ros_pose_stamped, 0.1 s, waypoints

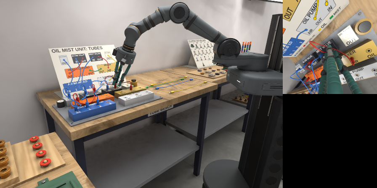R 775 -21 895, 35 -10 -93, -66 -73 -17, 25. Base. Camera 566 995 1184, 6 -94 -33, -100 -7 0
pose: {position: {x: 0.7755, y: -0.0212, z: 0.8947}, orientation: {x: -0.911, y: 0.369, z: -0.183, w: 0.021}}
gripper: {position: 0.0246}
base: {forward: 0.0000, left: 0.0000, turn_left: 0.000}

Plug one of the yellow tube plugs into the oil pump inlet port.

pose: {position: {x: 0.7563, y: -0.0237, z: 0.9517}, orientation: {x: -0.909, y: 0.374, z: -0.183, w: 0.021}}
gripper: {position: 0.0282}
base: {forward: -0.0003, left: -0.0002, turn_left: 0.000}
